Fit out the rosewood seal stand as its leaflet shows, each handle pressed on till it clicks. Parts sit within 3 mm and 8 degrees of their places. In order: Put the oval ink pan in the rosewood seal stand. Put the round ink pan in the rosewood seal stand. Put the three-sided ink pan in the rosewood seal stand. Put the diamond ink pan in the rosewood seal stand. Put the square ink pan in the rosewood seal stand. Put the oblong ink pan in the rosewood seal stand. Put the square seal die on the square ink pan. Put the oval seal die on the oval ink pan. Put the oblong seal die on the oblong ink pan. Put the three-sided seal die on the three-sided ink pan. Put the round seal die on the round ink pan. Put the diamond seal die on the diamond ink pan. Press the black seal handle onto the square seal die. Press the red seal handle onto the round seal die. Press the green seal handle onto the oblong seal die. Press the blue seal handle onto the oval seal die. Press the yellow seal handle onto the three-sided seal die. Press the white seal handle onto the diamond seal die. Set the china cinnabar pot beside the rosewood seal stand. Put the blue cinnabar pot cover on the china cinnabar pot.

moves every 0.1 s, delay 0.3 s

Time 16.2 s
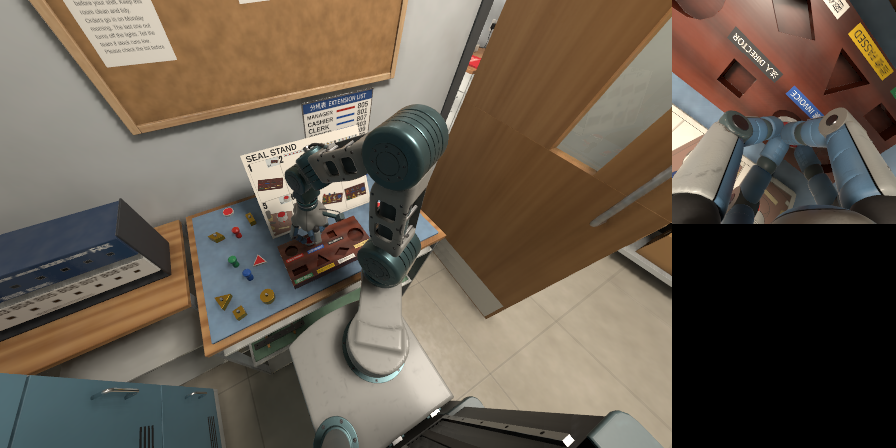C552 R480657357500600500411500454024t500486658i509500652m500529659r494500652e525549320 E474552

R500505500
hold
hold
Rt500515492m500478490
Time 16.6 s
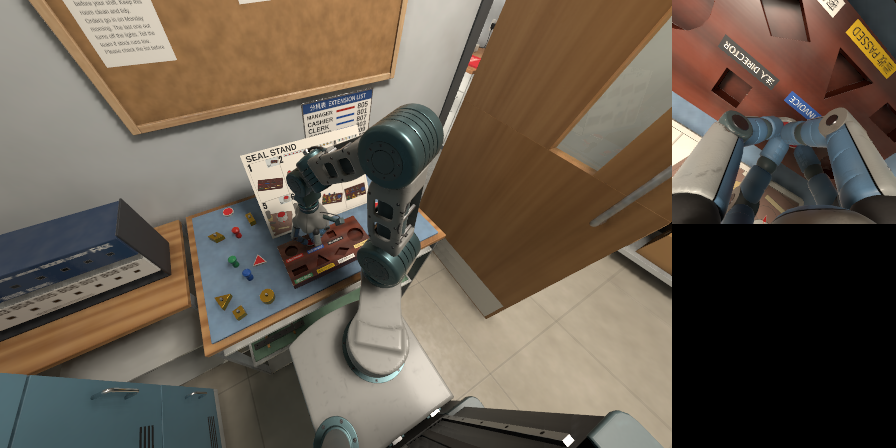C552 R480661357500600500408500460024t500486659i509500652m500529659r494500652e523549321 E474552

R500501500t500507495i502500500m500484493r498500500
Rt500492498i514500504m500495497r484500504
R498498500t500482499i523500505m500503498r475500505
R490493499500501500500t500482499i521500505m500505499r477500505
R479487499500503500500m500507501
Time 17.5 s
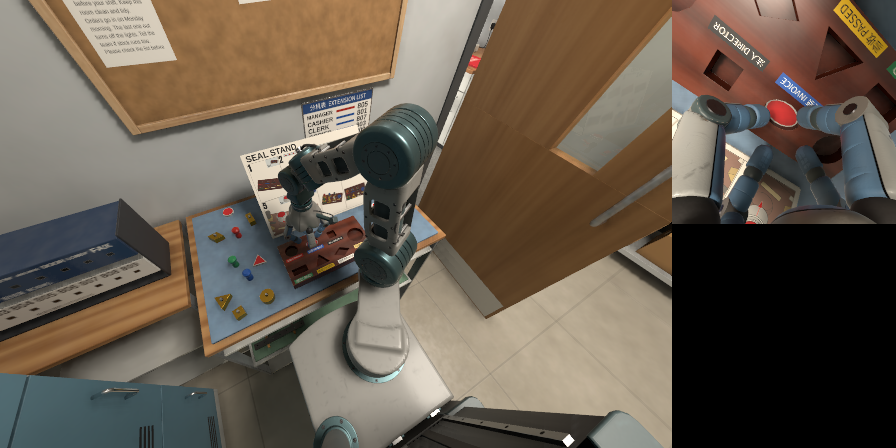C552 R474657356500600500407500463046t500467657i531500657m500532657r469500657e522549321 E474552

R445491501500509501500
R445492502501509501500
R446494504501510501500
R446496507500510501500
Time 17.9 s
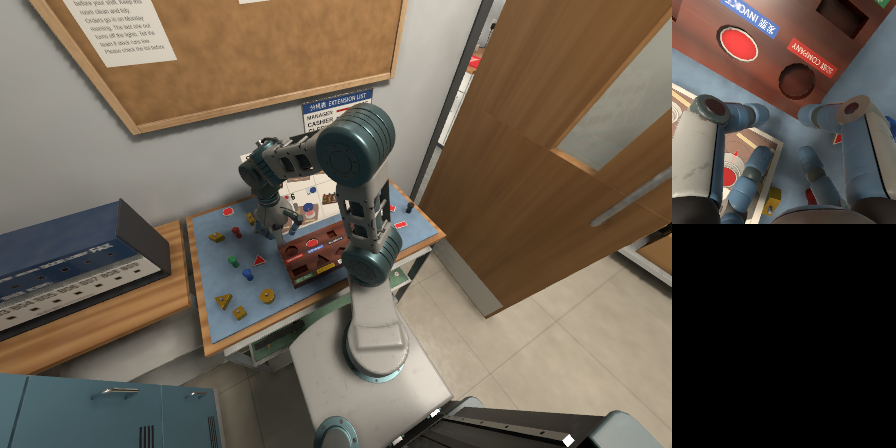C552 R451652356500600500403500476047t500467657i532500657m500533658r468500657e508550324 E474552

R446497511500510501500
R447499516501509501500
R451502522501509501500
R456505530501510501500
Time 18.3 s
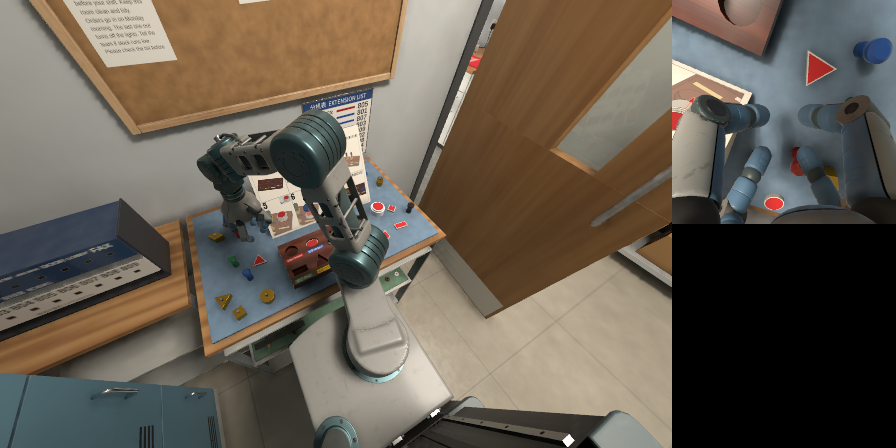C552 R428649358500600500400500491046t500467657i532500657m500533658r467500657e489554327 E474552

R463508538501510501500
R469511544501510501500
R475514548501510502500
R479514549501509502500
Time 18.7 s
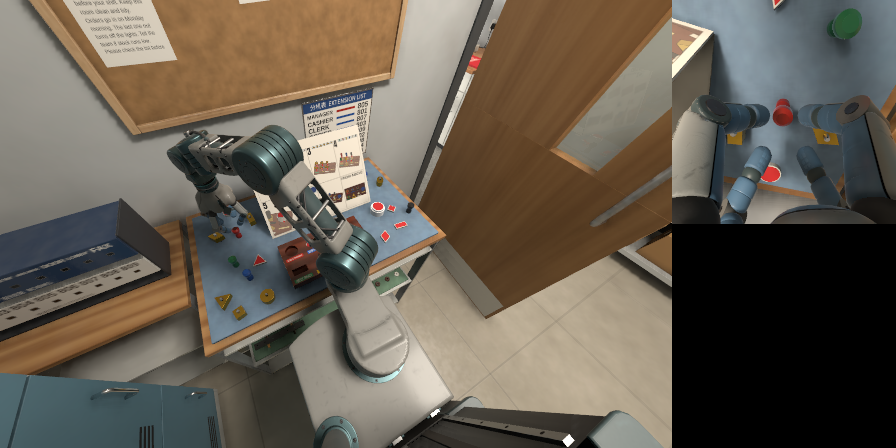C552 R409650366500600501400500503046t500467657i532500657m500533658r467500657e470563333 E474552

R482510540501507501500
R481505529501506501500
R484502519501505501500
R492502510
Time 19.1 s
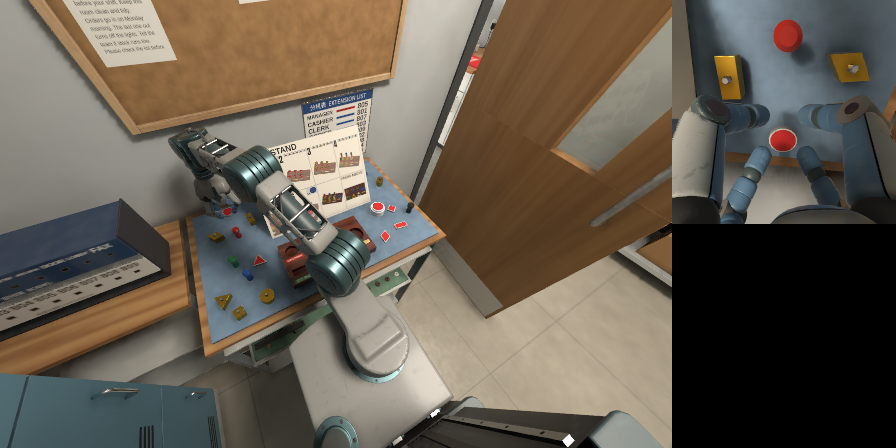C552 R397656388499600501402499519046t500467657i532500657m500533658r467500657e456580343 E474552

hold
hold
hold
hold
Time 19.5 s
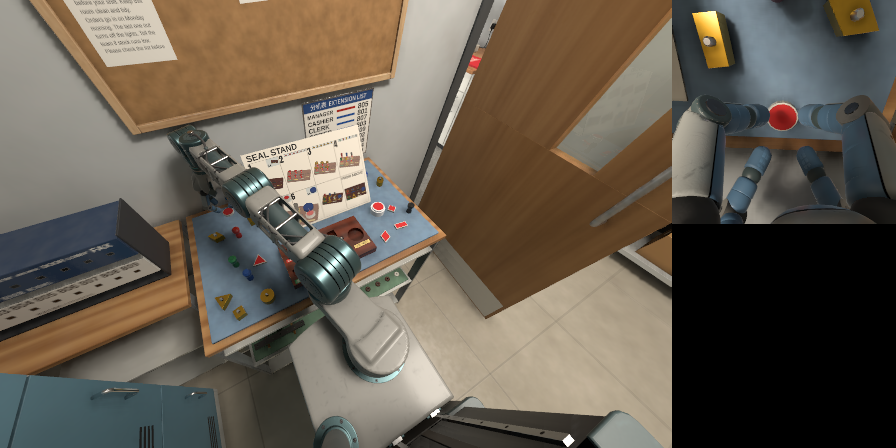C552 R392657394499600501403498525046t500467657i532500657m500533658r467500657e448597347 E474552

R500512501500495500500t500503500i497500500m500496500r503500500
R500523502500490500500t500504500i495500500m500495500r505500500
R500525502500492500500t500504500m500495500
R500520501t500504500i495500500m500495500r505500500
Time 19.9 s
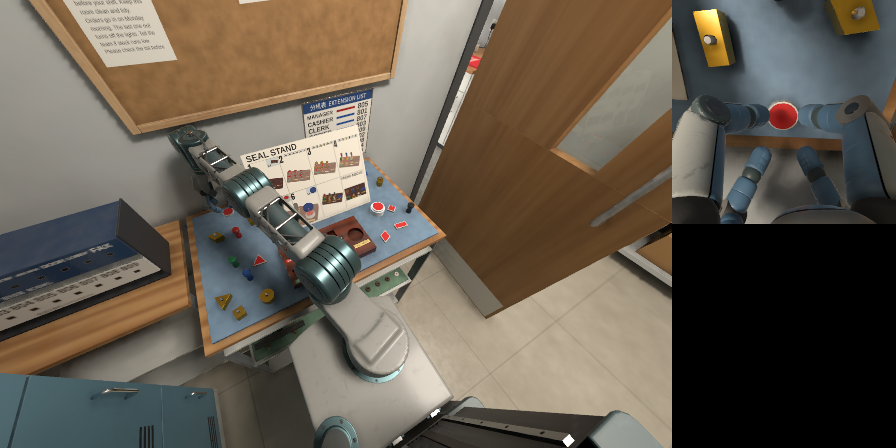C552 R392657395498600501403498524046t500467657i532500657m500533658r467500657e447597347 E474552

R500511500t500504500i495500500m500495500r505500500
Rt500504500i495500500m500495500r505500500
Rt500501500i499500500m500499500r501500500
Rt500504498i492500497m500492497r507500497
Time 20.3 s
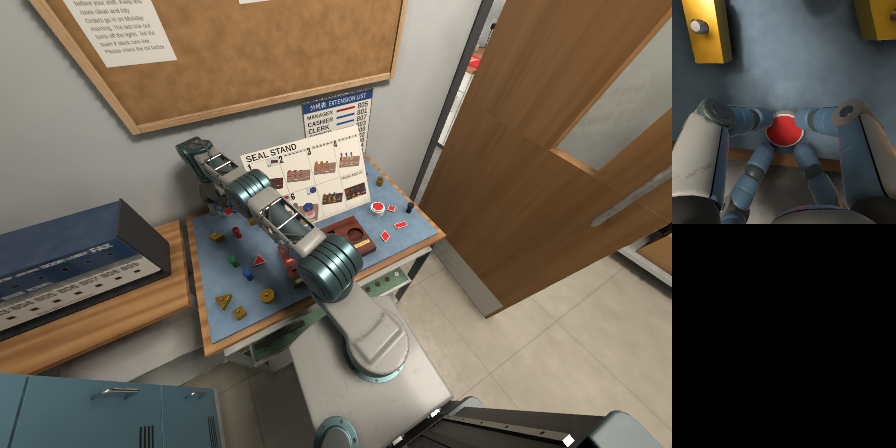C552 R392667395499600501401499515035t500472657i527500657m500527658r473500657e448599348 E474552

Rm500492496
hold
Rt500504499i493500497r506500498
R500502501i494500497m500496498r505500498
Rt500504499i495500498m500495498r506500498
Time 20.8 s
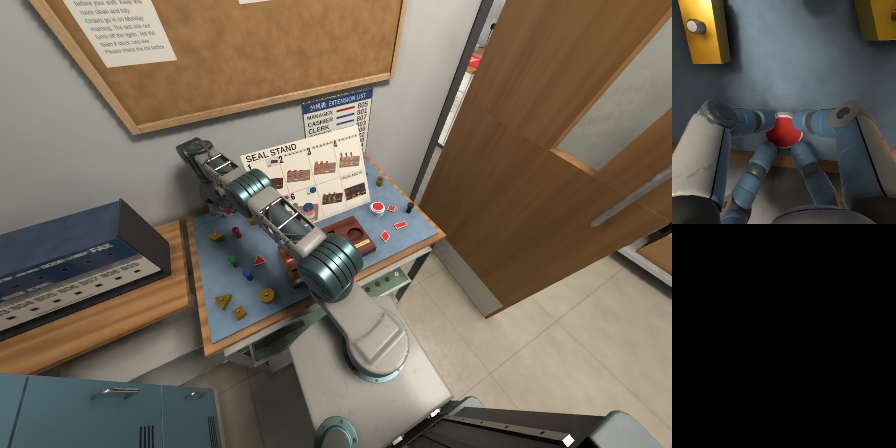C552 R392667395498600501401498515027t500475656i523500657m500522656r477500656e448599348 E474552

Ri494500497m500494497r507500497
R500500500t500504499i492500497m500492497r508500497
R502488498t500504498i491500496m500491496r509500496
R505475493t500505498i490500496m500490496r510500496
R512469482t500504498i491500496m500491496r509500496e519458493
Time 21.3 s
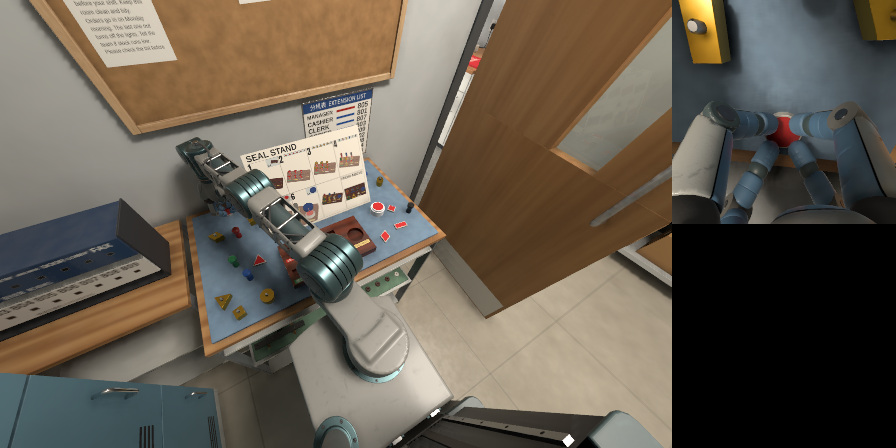C552 R392667395498600501401498515022t500479655i521500655m500520655r479500656e448599348 E474552

R519472472t500503498i492500496m500492496r508500496e529450488
R527477465500499500500t500504498i491500496m500491496r510500496
R533483460t500506498i489500495m500489495r511500495
R537489459t500507497i487500493m500487493r513500493
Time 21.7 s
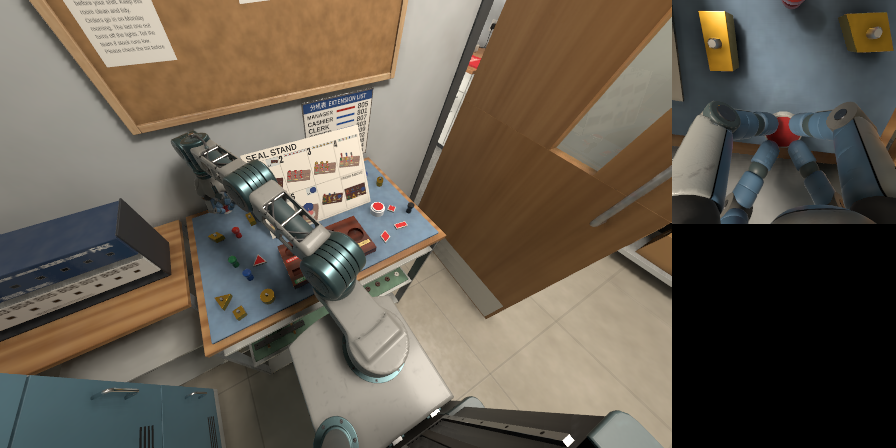C552 R394659391498600502401498515022t500479656i520500656m500520655r479500656e452589346 E474552

R540493461
R542496463498499499500
R544498465
R547499468499499499500
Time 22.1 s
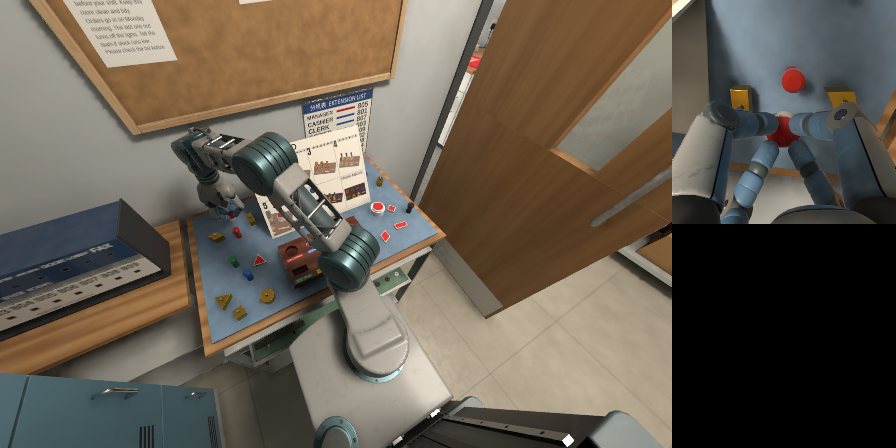C552 R407651375498600503401497514022t500479656i520500656m500520655r479500656e468568337 E474552

R548500471
R550501474499499499500
R551503477
R552505480499499499500
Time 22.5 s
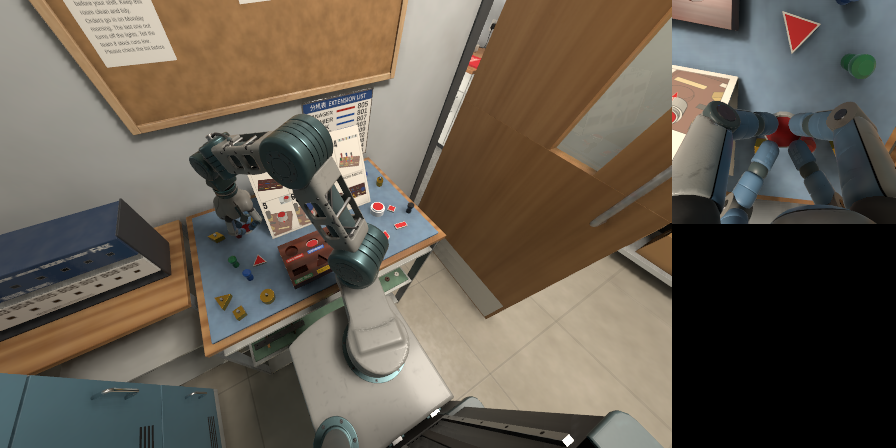C552 R426650361498600502401498513022t500479655i520500655m500520655r479500656e486556329 E474552

R552508483
R543513488499499500500
R530518492
R516514496499499499500t500506497i488500494m500488494r513500494
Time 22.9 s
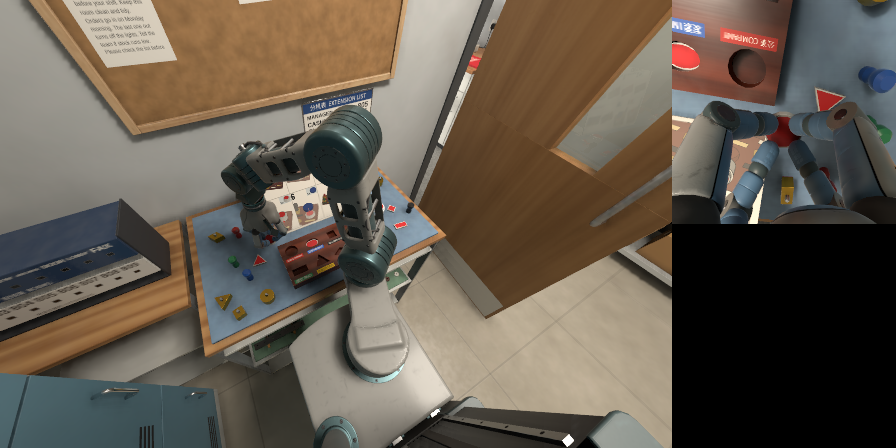C552 R448652351498600502401498512022t500479655i520500655m500520655r479500656e505550322 E474552

R506506499t500505498i490500495m500490495r511500495
Rt500504498i491500496m500491496r509500496
Ri492500496m500492496r508500496
hold
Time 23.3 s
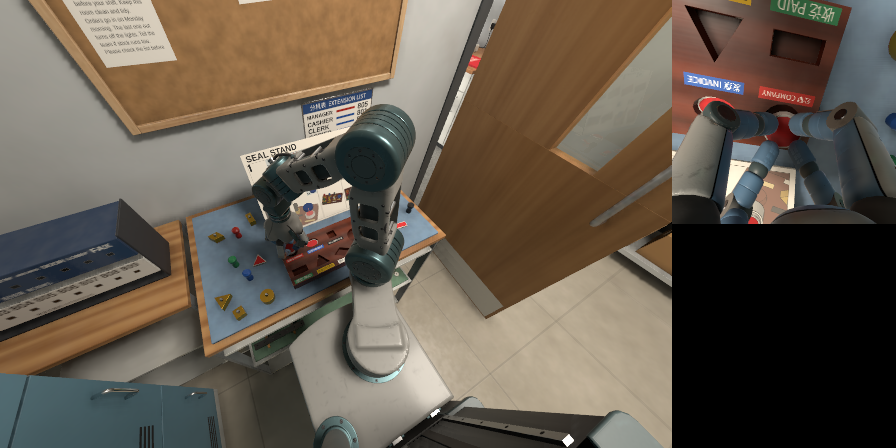C552 R462658347498600502401498510022t500479655i520500655m500520655r479500656e515549320 E474552

R500502500
R500505500499500499500
R500507500
R500507500
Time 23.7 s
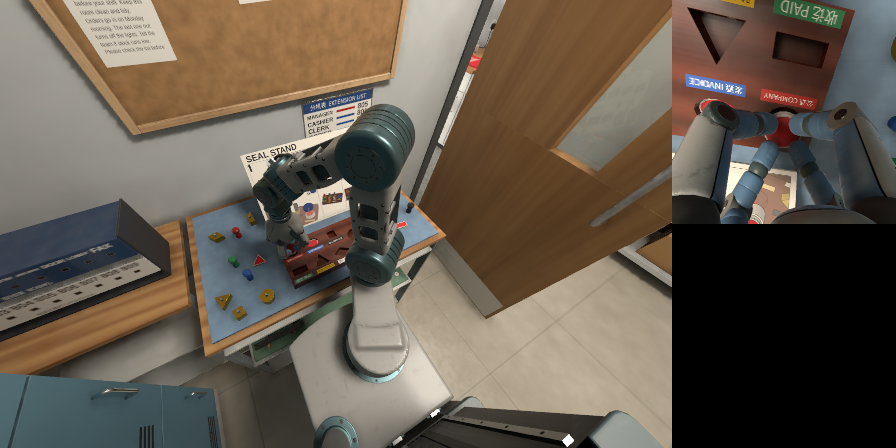C552 R462658347498600501401498510022t500479655i520500655m500520655r479500656e514549320 E474552

hold
hold
R500500500
hold
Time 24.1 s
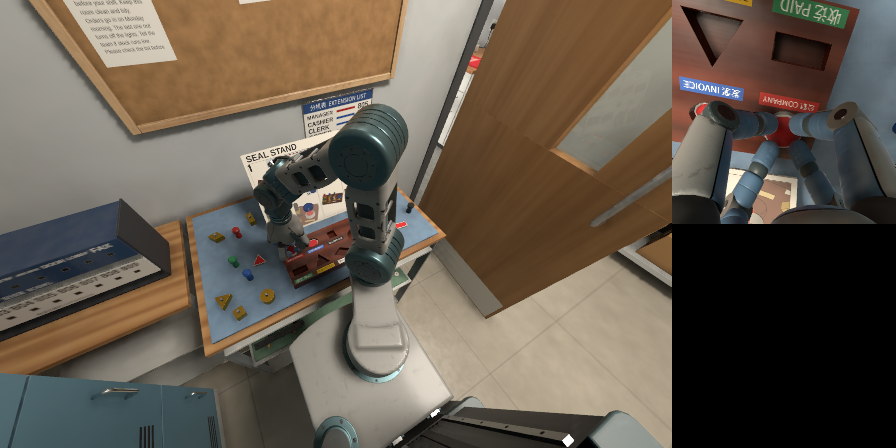C552 R462661347499600500401499510022t500479655i520500655m500520655r479500656e512549321 E474552

hold
Rt500502499i495500497m500495497r506500497
R500501500t500496501i502500500m500503500r498500500
Rt500492502i509500502m500510502r491500502
R500499500t500491502i511500502m500511502r489500502
R498493500500502500500
R496487499500504500500i505500501m500505501r495500501
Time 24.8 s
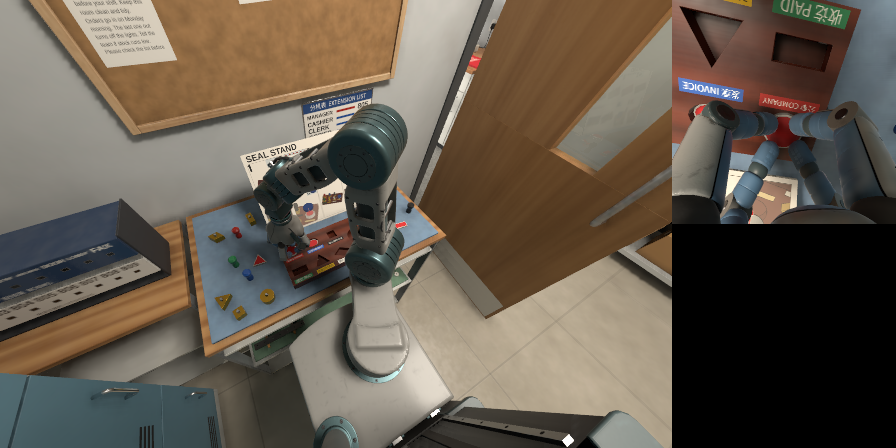C552 R462661347499600500401499510024t500477656i521500655m500520655r479500656e512550322 E474552

R487488497500511500500
R476493495500519500500e487503503
R468498494500525500500
R468500493500527500500
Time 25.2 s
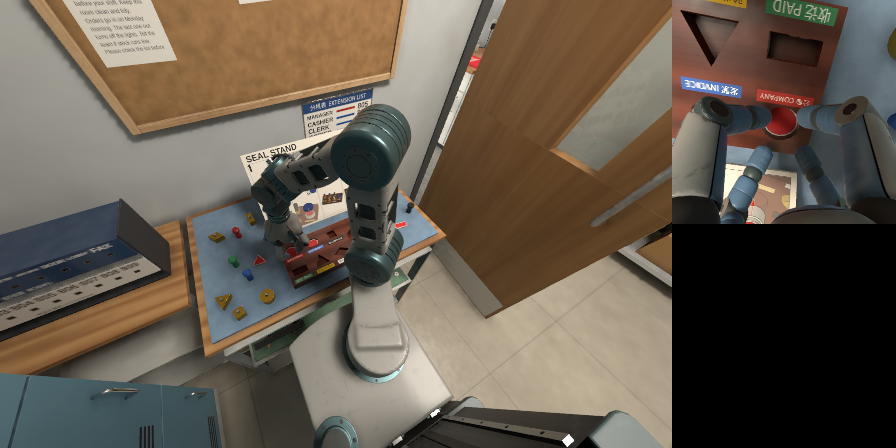C552 R461658346499600500401499515042t500469657i531500657m500530657r469500658e513549321 E474552

R467500493499527500500
R467500493499526500500
R468500494500526500500
R469501494500525500500
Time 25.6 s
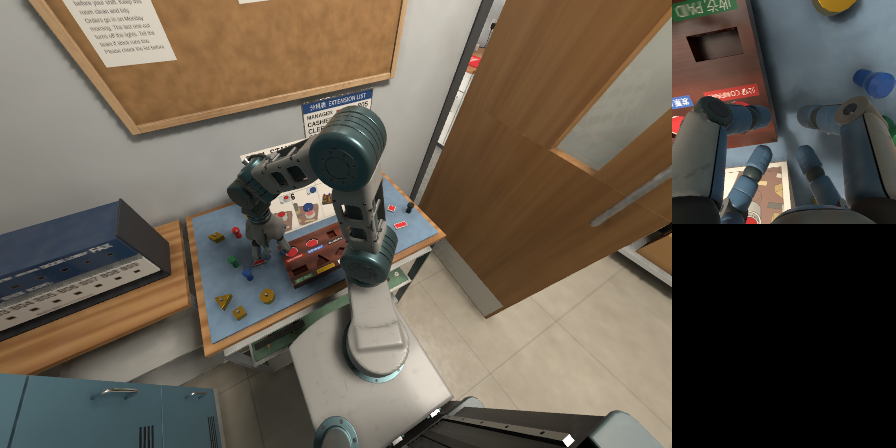C552 R448656344500600501413500550042t500469657i531500657m500531657r469500658e505550322 E474552

R479501495500517500500
R492501498500507501500
hold
hold
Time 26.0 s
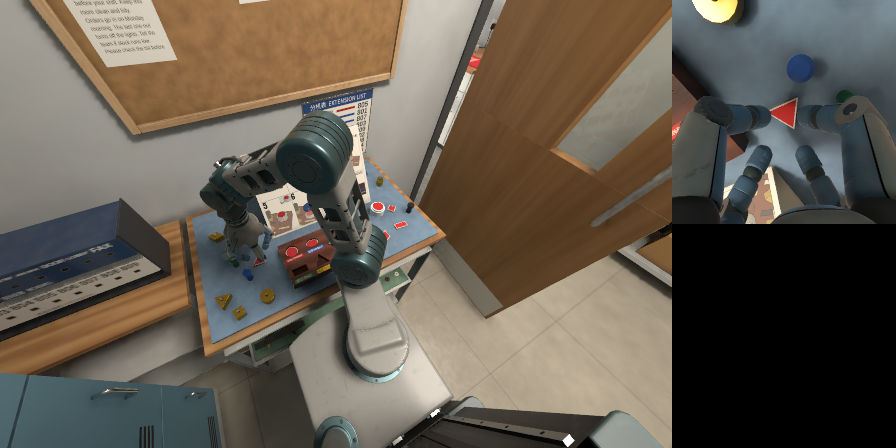C552 R434657341501600500437501578042t500469657i531500657m500531657r469500658e493552322 E474552

R500512500500500500500
R501524500
R501526500
R500519500
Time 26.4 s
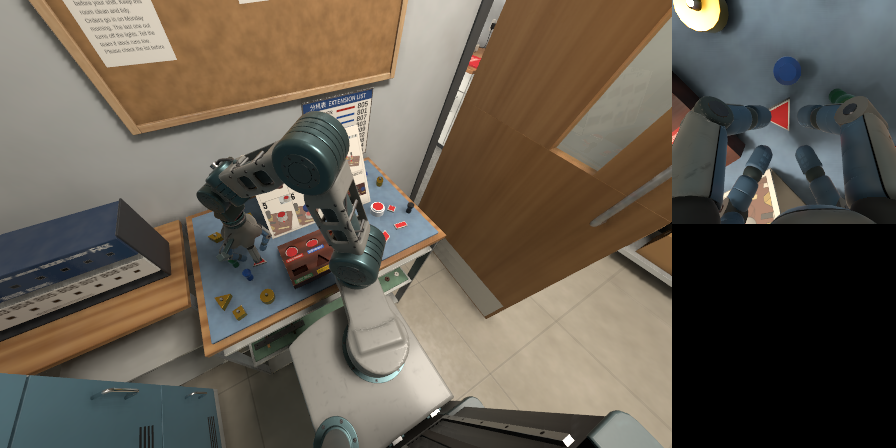C552 R433657341500600500440500580042t500469657i531500657m500531657r469500658e491552322 E474552

R500510500
hold
hold
hold
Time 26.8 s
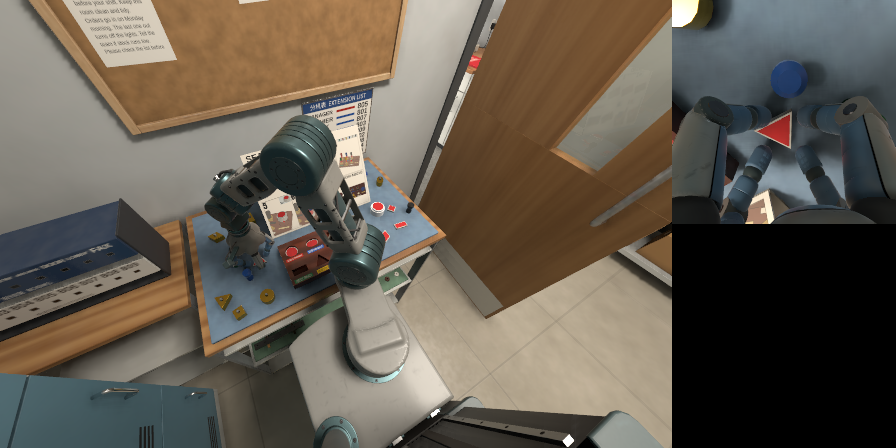C552 R433666341500600500440500580042t500469657i531500657m500531657r469500658e486555324 E474552

R500500500t500505500i495500500m500495500r506500500
hold
Ri495500500r506500500
Rt500505500i495500500m500495500r506500500
Rt500505500i495500500m500495500r506500500
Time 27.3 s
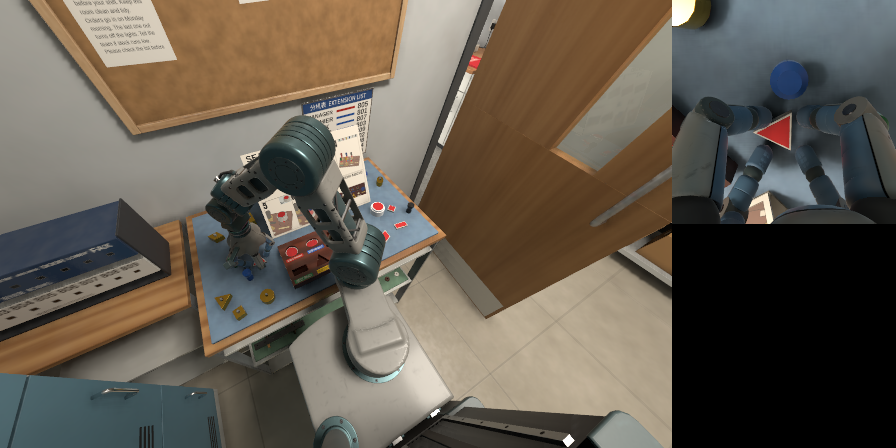C552 R433667341500600500440500580038t500472657i529500658m500529657r471500658e486555324 E474552

Ri495500500m500495500r506500500
Rt500499500i495500500m500495500r501500499
Rt500501499i498500499m500499499r503500498
Rt500506497i492500496m500493496r510500495
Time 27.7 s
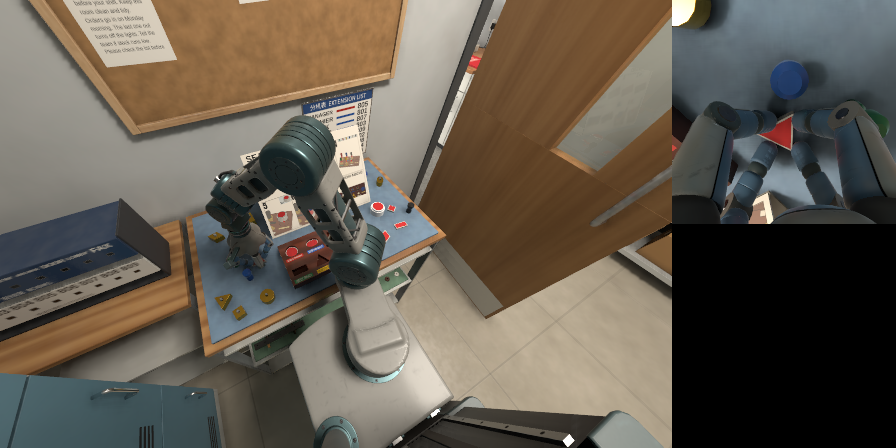C552 R433667341500600500440500580027t500477658i524500658m500524657r477500658e486555324 E474552

Ri493500497m500494497
Ri494500497r509500497
Ri496500498m500496499
Rt500502500i495500498m500495498r506500498
Rt500503499i493500497m500494497r507500497
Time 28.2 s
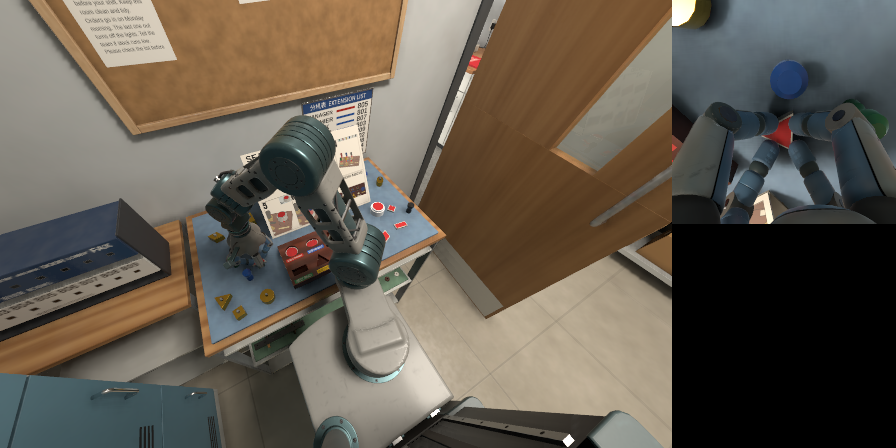C552 R433667341500600500440500580022t500479656i520500656m500520656r480500657e486555324 E474552

Rt500504498i492500496m500493496r509500496
R502495500t500505498i491500496m500492496r510500496
R505482500i490500495m500490495r511500495
R516474499500499500500i492500496m500492496r510500495
R533475498500498500500m500492496r511500494
R547483498500498500500t500508496i491500495m500491495r513500493
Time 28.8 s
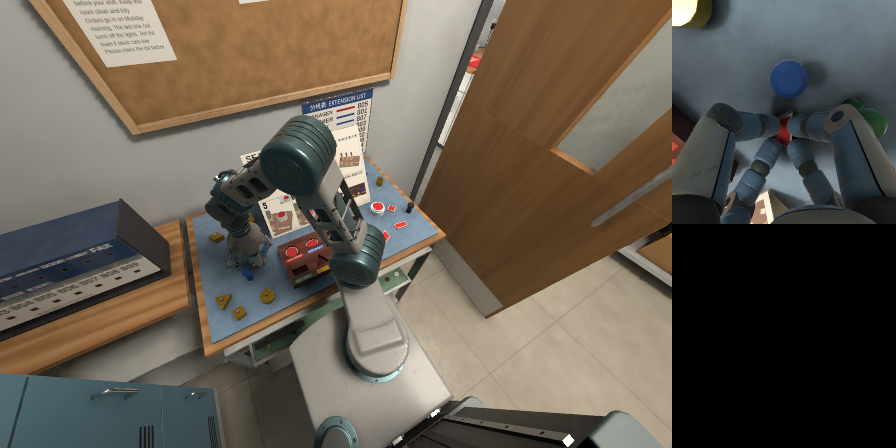C552 R434666341500600500440500580017t500481656i517500655m500518655r483500656e486555323 E474552

R553493497500497501500i489500494m500490494r514500492
R555499497499496500500t500509495m500489494r515500492
R556500497499497500500
R556500497499497500500e553499493
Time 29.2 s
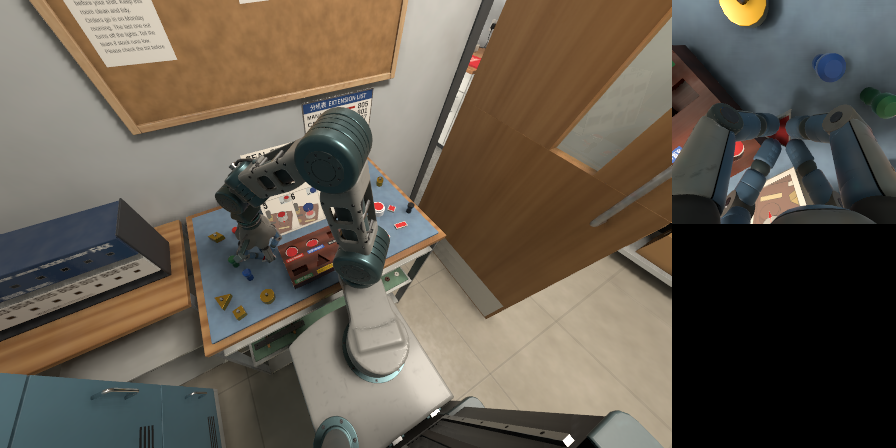C552 R446656340499600500438499579016t500480656i516500655m500516655r483500656e502550320 E474552

R556500497499497500500e553500493
R550502497499497500500e544500491
R537504497
R523505499500498499500t500508496i493500496m500493496r513500493
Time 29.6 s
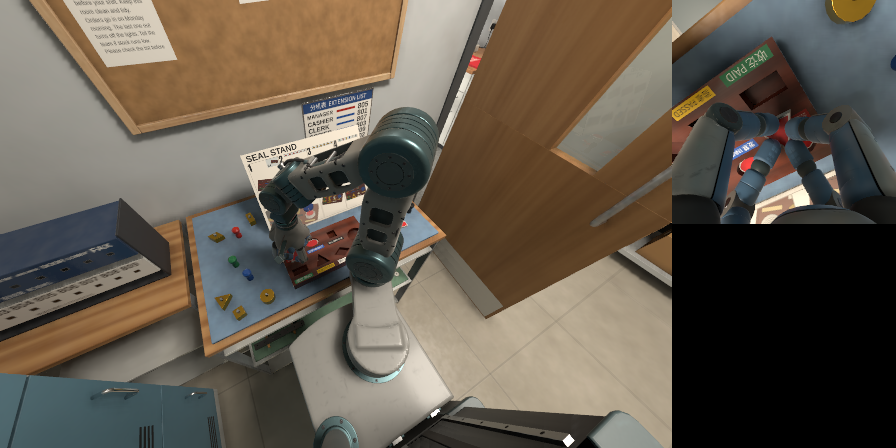C552 R470656339498600500434499575016t500480656i515500654m500515654r482500656e525548316 E474552

R510503500500499499500t500506498i495500498m500495498r510500495
hold
hold
hold
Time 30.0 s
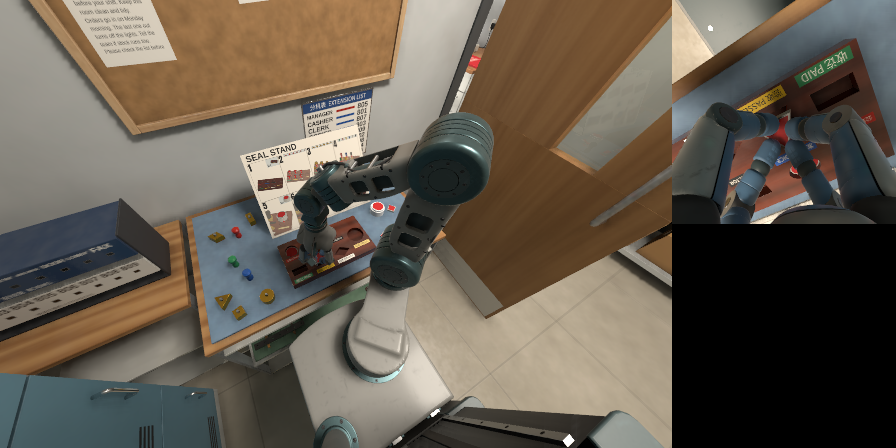C552 R486657338497600499432499573016t500480656i515500654m500515654r482500656e539548313 E474552

R499502501499500499500
R498505501499499499500
R498507501500499499500
R499507500
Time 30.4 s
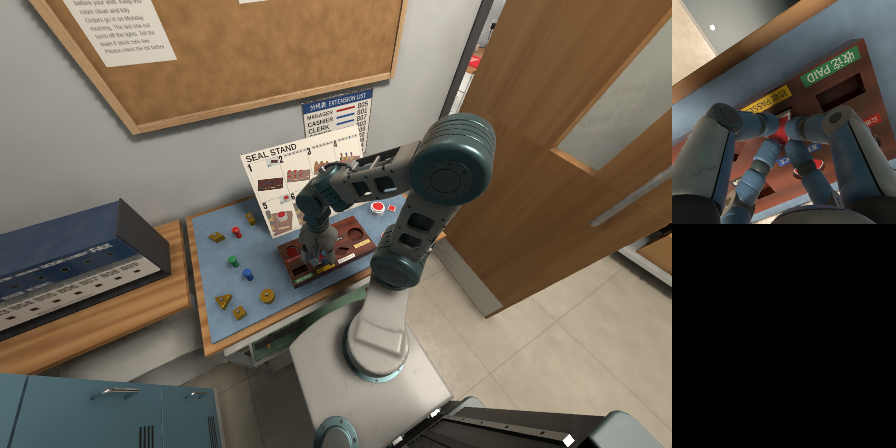C552 R487658338498600499432499573016t500480657i515500655m500515654r482500656e540548313 E474552

R500505500
hold
Rt500507497i495500497r511500495
Rr510500495
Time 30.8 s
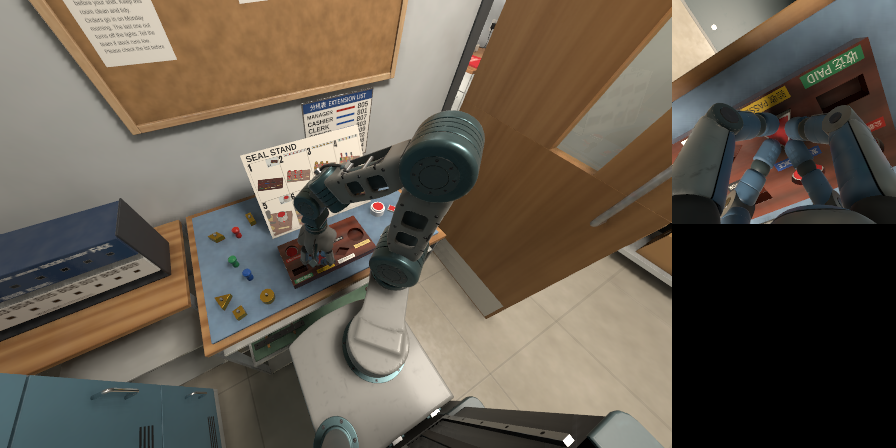C552 R486660338499600499431500572016t500480657i515500655m500515654r482500656e536548314 E474552

Rt500506497i496500497m500496498
Rt500503498i500500499m500500499r506500497
Rt500497500i507500502m500507502r497500500
Rt500493501i512500504m500512504r491500501
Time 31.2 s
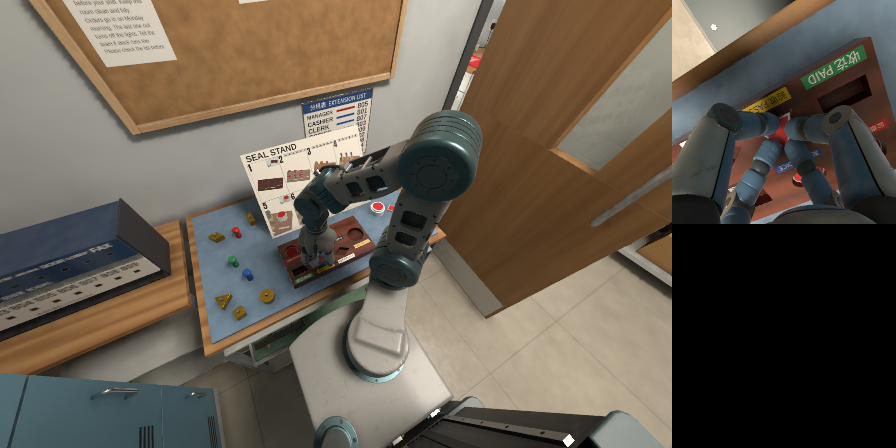C552 R487661338499600499431500572016t500480657i515500654m500515654r482500656e536548314 E474552

R500498500t500492501i513500503m500512503r489500501
R502493501t500495501i509500502m500508502r492500501
R507488503i504500501
R521490509500501500500
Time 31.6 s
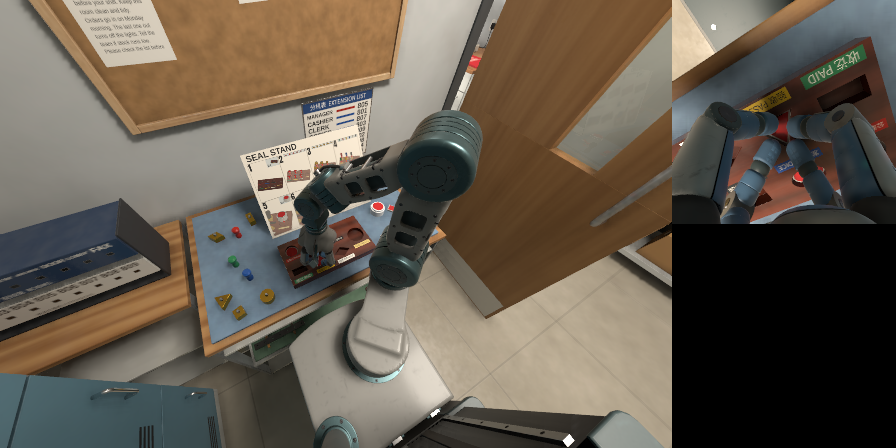C552 R486661338499600499431500572023t500477657i519500655m500519655r480500656e536548314 E474552

R534494516
R543498520500502500500e523500490
R547499522e522500490
R549500521500502499500
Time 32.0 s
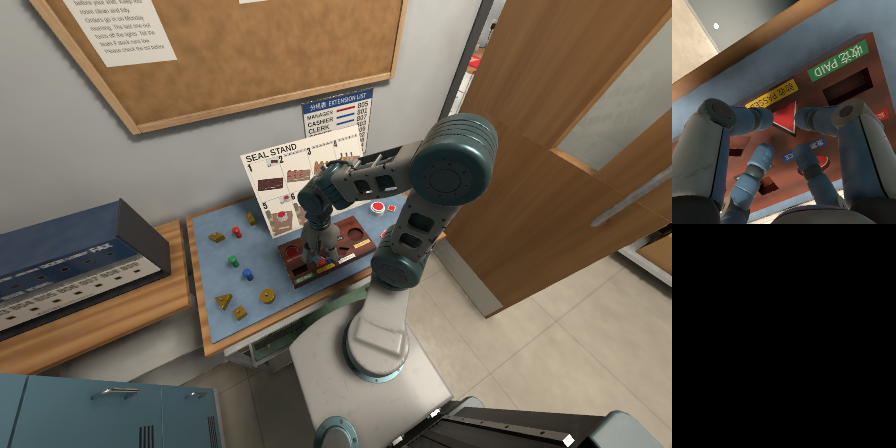C552 R491657340499600499431500573035t500472657i528500658m500527657r473500657e541548312 E474552

R547499523501502499500
R547500523501502499500
R549500522501502500500
R548500522500502499500
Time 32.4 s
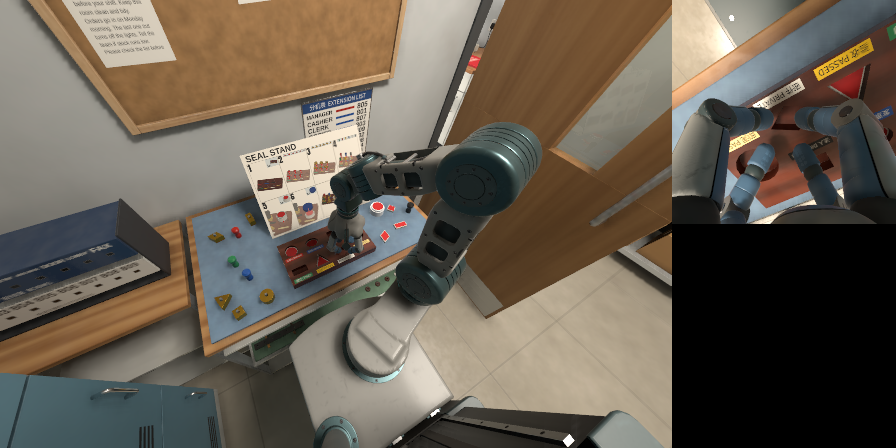C552 R510656349499600499433500574035t500472657i528500658m500527657r473500657e549549308 E474552

R547500522500502499500
R542501520501502499500
R535502517
R520501510
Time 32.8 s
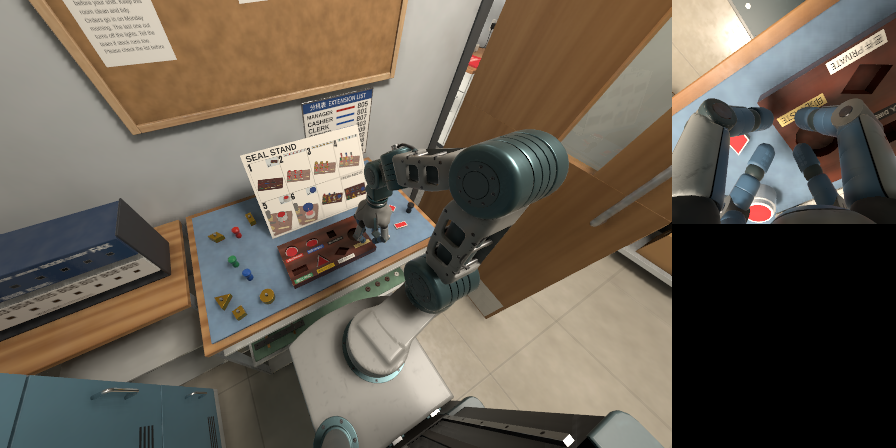C552 R530656359499600499435500576035t500472657i528500658m500527657r473500657e554549306 E474552

hold
hold
hold
hold
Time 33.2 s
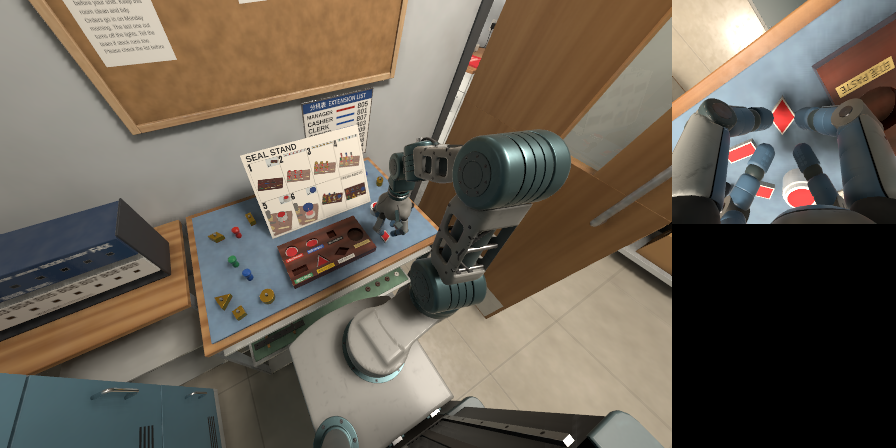C552 R545657366499600500436500577035t500472657i528500658m500527657r473500657e556549309 E474552

hold
R500512500t500505500i494500500m500496500r505500500
R500524500
R500526500t500505500i494500500m500496500
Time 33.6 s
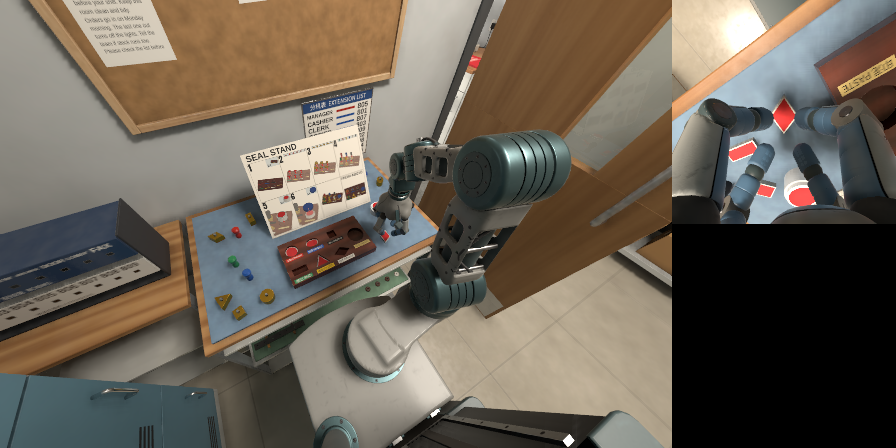C552 R545657366500600500436500577035t500472657i528500658m500527657r473500657e556549308 E474552

R500519500t500505500i494500500m500496500r505500500
R500510499t500505500i494500500m500496500r505500500e502504506
Rt500505500i494500500m500496500r505500500
R500501500t500499500i500500499m500496500r499500500
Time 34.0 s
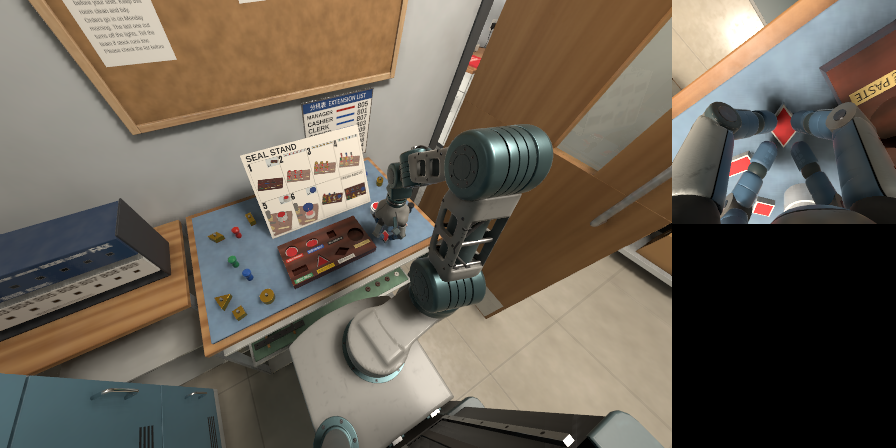C552 R545665366500600500436500577027t500477658i522500658m500523657r477500657e555550314 E474552

R500502501500501500500i500500499m500496500r499500500
Rt500504499i494500498m500498499r504500499
Rt500508497i489500496m500494497r510500496
hold
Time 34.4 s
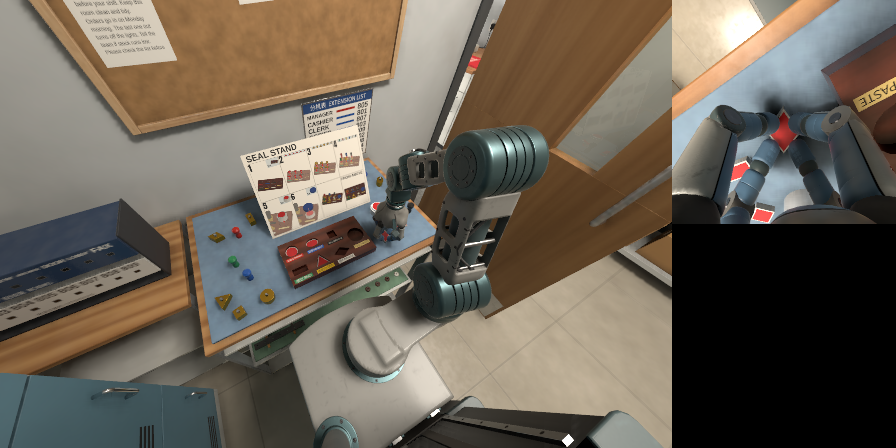C552 R545667366500600500436500577020t500480658i520500658m500519657r480500658e556552315 E474552

Ri489500495m500493496
Rt500505498i491500496m500494497r507500497
Rt500506497i489500495m500493496r508500496
R499500500t500507497i488500494m500492496r510500495
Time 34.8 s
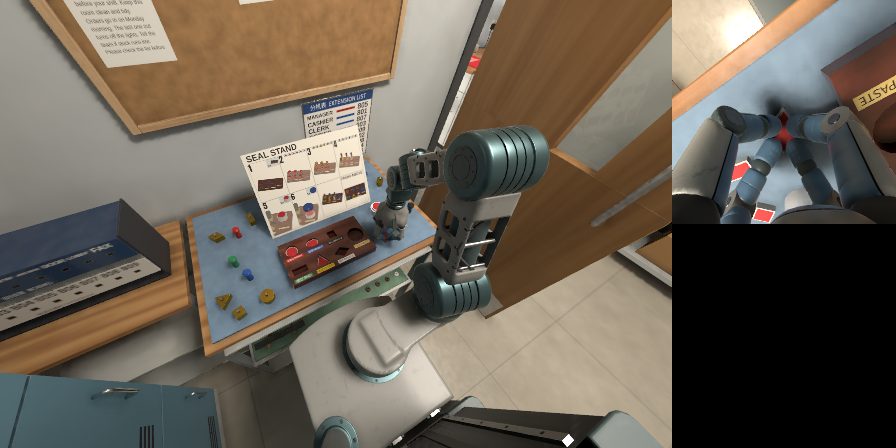C552 R545667366500600500437500577014t500483657i516500657m500517656r483500656e556552315 E474552

R497488499500502500500i487500494m500491496r511500495
R492475497500505500500t500508496i486500493m500489495r512500494
R480470491500514500500i487500494m500491496r511500495
R468473485500523500500t500509496i485500493m500489494r513500494
R461482482500527500500t500510495i484500491m500487493r514500492
R459491480500529500500t500511494i482500490m500485492r516500491
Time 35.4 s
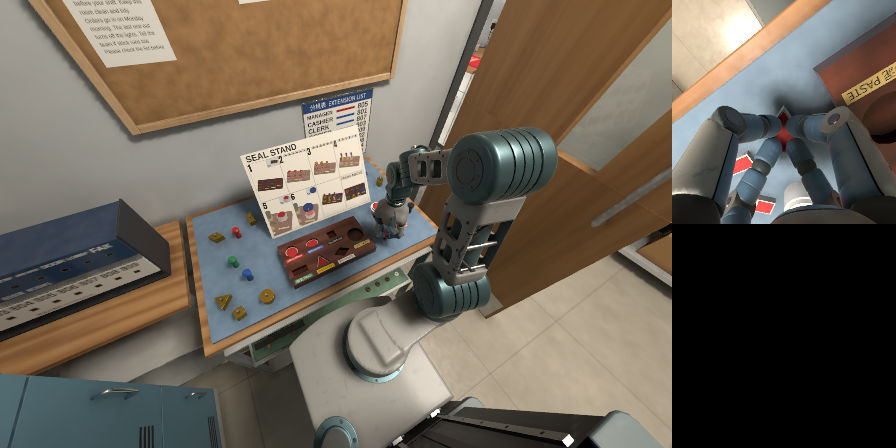C552 R543662365500600500439500580014t500483657i516500657m500516656r483500656e556550311 E474552

R459497480499529500500
R459499481499529501500
R459502481500529501500
R460505481500528501500
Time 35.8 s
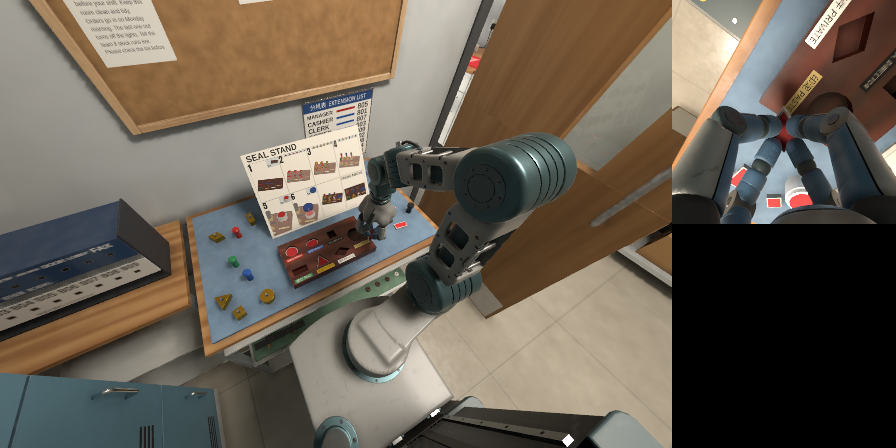C552 R528653358501600501473499596014t500483657i516500657m500516656r483500657e555548304 E474552

R467509485499523501500
R478512489499517501500
R489509494500509501500
hold
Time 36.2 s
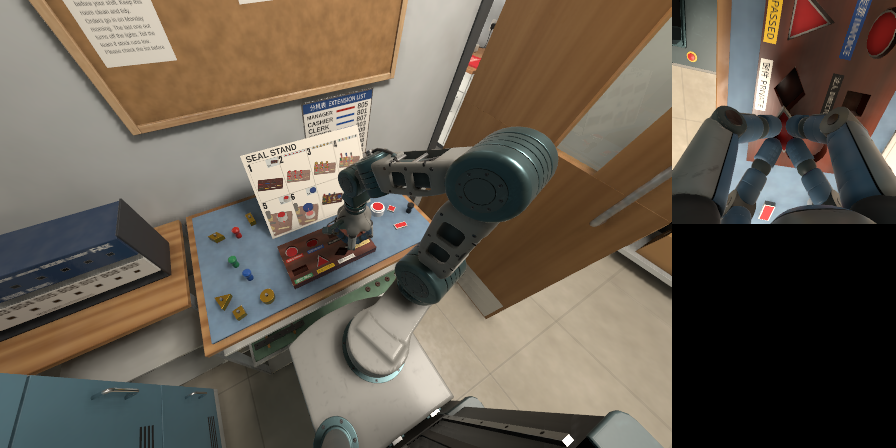C552 R511654350500600501516499599014t500483657i516500657m500516656r483500657e551548306 E474552

Rt500509496i485500492m500488494r513500493
Rt500507496i487500493m500491495r511500494
hold
R501503500
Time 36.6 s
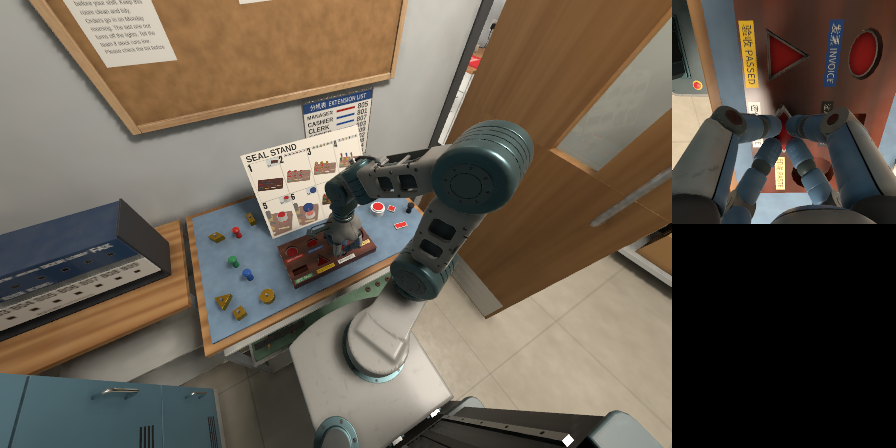C552 R505658347500600500531500595014t500483657i516500657m500516656r483500657e548548309 E474552

R501506500499499500500t500507497r511500495
R500507500e497502504
R500506501500500500500e498503502
Re499502501
